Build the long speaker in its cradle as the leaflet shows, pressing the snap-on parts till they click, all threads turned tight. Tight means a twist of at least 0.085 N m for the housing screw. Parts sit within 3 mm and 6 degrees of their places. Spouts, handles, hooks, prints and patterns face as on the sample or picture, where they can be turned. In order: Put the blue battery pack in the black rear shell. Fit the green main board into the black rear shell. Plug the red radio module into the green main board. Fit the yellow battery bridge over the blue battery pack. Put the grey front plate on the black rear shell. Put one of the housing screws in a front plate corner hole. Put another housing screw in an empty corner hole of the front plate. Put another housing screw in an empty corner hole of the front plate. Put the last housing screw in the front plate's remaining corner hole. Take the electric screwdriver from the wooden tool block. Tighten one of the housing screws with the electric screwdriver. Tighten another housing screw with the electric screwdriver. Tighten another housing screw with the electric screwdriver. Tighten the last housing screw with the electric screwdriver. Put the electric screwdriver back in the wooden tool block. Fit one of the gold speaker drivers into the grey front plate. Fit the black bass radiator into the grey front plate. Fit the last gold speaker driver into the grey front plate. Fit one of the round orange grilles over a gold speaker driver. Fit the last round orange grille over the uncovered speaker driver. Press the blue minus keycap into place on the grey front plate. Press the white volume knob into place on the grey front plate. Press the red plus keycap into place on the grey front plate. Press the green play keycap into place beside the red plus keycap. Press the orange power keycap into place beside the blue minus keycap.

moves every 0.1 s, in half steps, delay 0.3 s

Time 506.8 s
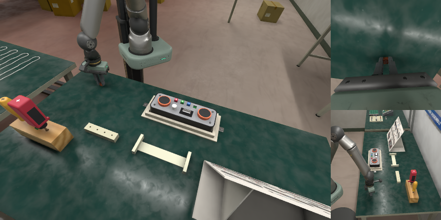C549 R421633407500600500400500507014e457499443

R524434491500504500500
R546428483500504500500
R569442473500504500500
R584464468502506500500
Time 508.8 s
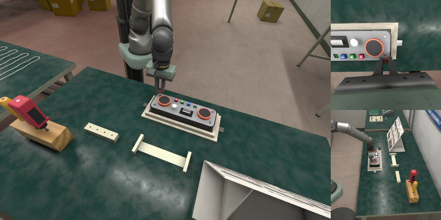C549 R506612376500600500404499528014e493501448

R597498462498506498500
R595502464500506500500
R582512469
R562522476498502500500
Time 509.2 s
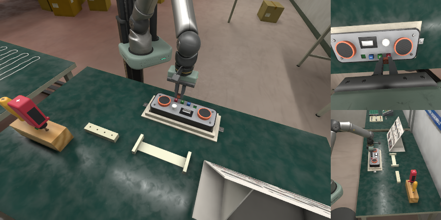C549 R527611367500600500405500532014e504509443

R533524486
R511520496
R500512500
hold
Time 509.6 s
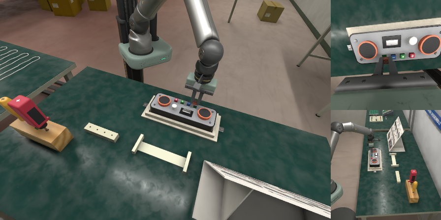C549 R541615362499600500406499534014e511516438

hold
hold
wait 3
R500502500
R500506500
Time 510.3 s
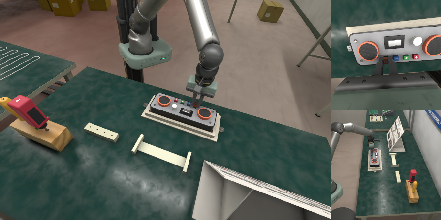C549 R541616362500600500406500534014e511517438

R500508500
R498508502
R498510502
R500512500
R500512498
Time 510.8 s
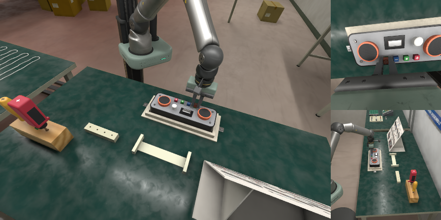C549 R541618363500600500406500534014e512517437

R500512500
R500516500
R500520500502500500500
hold
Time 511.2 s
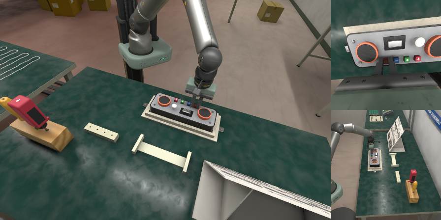C549 R541619362500600499406500534014e512518437

hold
R500512500
R500504500
R500502500
R500498500
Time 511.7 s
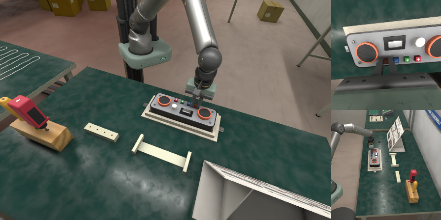C549 R541620362500600500406500534014e512518437

hold
hold
R500498500500500500510
R500498500500500500509
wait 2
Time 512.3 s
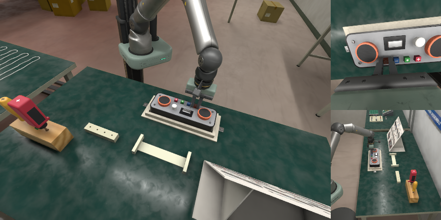C549 R541619362500600500406500534014e512518437

R500494500
R500482500
R500474500
R500472500
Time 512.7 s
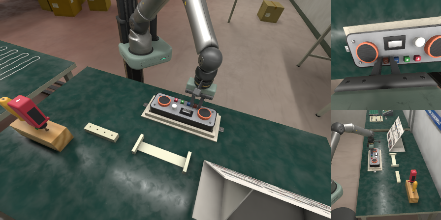C549 R541619362500600500406500534023e512518437

R500480500
hold
hold
hold
